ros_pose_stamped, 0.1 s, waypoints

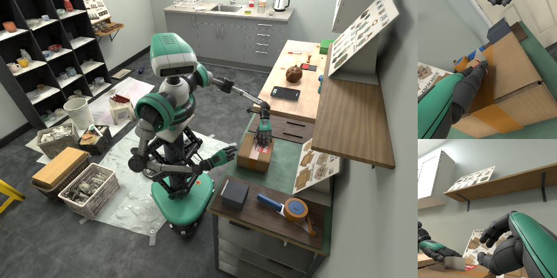R 480 -77 1014, 44 86 -27, 54 -2 84, 14, tips 15 32 124, 24 61 125, 6 61 126, -10 40 66, -22 39 60. L 577 177 904, 9 -27 -96, -28 92 -28, 21, tips 56 -104 74, 24 -135 106, 3 -145 110, -17 -143 100, -40 -123 85. Base. Camera 785 -940 1930, -34 66 -67, 90 43 -4
right_pose: {position: {x: 0.4800, y: -0.0766, z: 1.0142}, orientation: {x: -0.378, y: -0.700, z: -0.606, w: 0.012}}
right_gripper: {position: 0.0140}
right_thumb: {thumb_x: 0.0154, thumb_y: 0.0323, thumb_z: 0.1241}
right_index: {index_x: 0.0236, index_y: 0.0612, index_z: 0.1253}
right_middle: {middle_x: 0.0065, middle_y: 0.0613, middle_z: 0.1255}
right_ring: {ring_x: -0.0096, ring_y: 0.0401, ring_z: 0.0657}
right_little: {little_x: -0.0216, little_y: 0.0391, little_z: 0.0599}
left_pose: {position: {x: 0.5772, y: 0.1773, z: 0.9044}, orientation: {x: -0.146, y: 0.979, z: -0.139, w: 0.026}}
left_gripper: {position: 0.0211}
left_thumb: {thumb_x: 0.0559, thumb_y: -0.1038, thumb_z: 0.0743}
left_index: {index_x: 0.0240, index_y: -0.1345, index_z: 0.1057}
left_middle: {middle_x: 0.0031, middle_y: -0.1452, middle_z: 0.1102}
left_ring: {ring_x: -0.0173, ring_y: -0.1432, ring_z: 0.0996}
left_little: {little_x: -0.0400, little_y: -0.1231, little_z: 0.0848}
base: {forward: 0.0000, left: 0.0000, turn_left: 0.000}

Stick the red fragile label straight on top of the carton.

right_pose: {position: {x: 0.4807, y: -0.0789, z: 1.0162}, orientation: {x: -0.376, y: -0.700, z: -0.607, w: 0.011}}
right_gripper: {position: 0.0139}
right_thumb: {thumb_x: 0.0155, thumb_y: 0.0317, thumb_z: 0.1249}
right_index: {index_x: 0.0233, index_y: 0.0597, index_z: 0.1250}
right_middle: {middle_x: 0.0065, middle_y: 0.0611, middle_z: 0.1247}
right_ring: {ring_x: -0.0097, ring_y: 0.0402, ring_z: 0.0652}
right_little: {little_x: -0.0215, little_y: 0.0391, little_z: 0.0600}
left_pose: {position: {x: 0.5637, y: 0.1740, z: 0.9024}, orientation: {x: -0.147, y: 0.978, z: -0.148, w: 0.023}}
left_gripper: {position: 0.0177}
left_thumb: {thumb_x: 0.0552, thumb_y: -0.1044, thumb_z: 0.0739}
left_index: {index_x: 0.0243, index_y: -0.1343, index_z: 0.1054}
left_middle: {middle_x: 0.0042, middle_y: -0.1398, middle_z: 0.1153}
left_ring: {ring_x: -0.0172, ring_y: -0.1444, ring_z: 0.0974}
left_little: {little_x: -0.0399, little_y: -0.1227, little_z: 0.0857}
base: {forward: -0.0003, left: 0.0005, turn_left: 0.000}
